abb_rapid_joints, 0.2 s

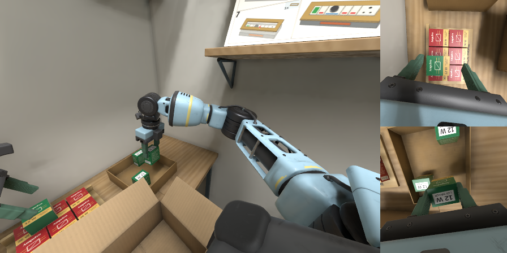R joints 123 46 -84 85 92 -92 25, 595 -290 142, 11 7 -99, 25 -97 -4, 53. L joints 129 16 -100 57 -58 73 -57, 648 51 144, 1 -44 -90, -100 6 -4, 84. Torso joints 389. Base. Camera 181 -69 473, 59 -68 -44, -75 -66 0
T_ROB_R: MoveAbsJ [123.1,46.2,-83.8,84.7,91.7,-92.4,24.6], vmax, fine, tool0;
T_ROB_R: g_MoveTo 53.4;
T_ROB_L: MoveAbsJ [128.8,16.0,-99.7,56.6,-57.7,73.2,-57.1], vmax, fine, tool0;
T_ROB_L: g_MoveTo 83.8;
Set_torso [388.8];
Set_base [0.0,0.0,0.0];

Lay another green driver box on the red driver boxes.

T_ROB_R: MoveAbsJ [121.7,45.3,-80.4,84.5,96.1,-90.9,18.8], vmax, fine, tool0;
T_ROB_R: g_MoveTo 45.3;
T_ROB_L: MoveAbsJ [127.4,18.1,-96.0,57.8,-55.7,73.6,-65.1], vmax, fine, tool0;
Set_base [-0.1,0.1,0.0];
